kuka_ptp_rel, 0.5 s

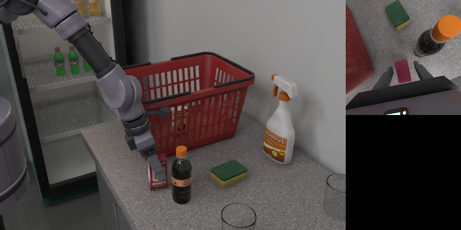R joints 83 52 93 17 23 -52, 134 -568 64, 16 -26 -95, -84 -54 0, 67. Torso joints 281. Camera -675 -883 696, 84 28 -47, 31 -95 -2

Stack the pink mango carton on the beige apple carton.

PTP_REL {A1 0.05, A2 0.08, A3 -0.19, A4 -0.10, A5 0.13, A6 0.01}
GRIP(24.8)
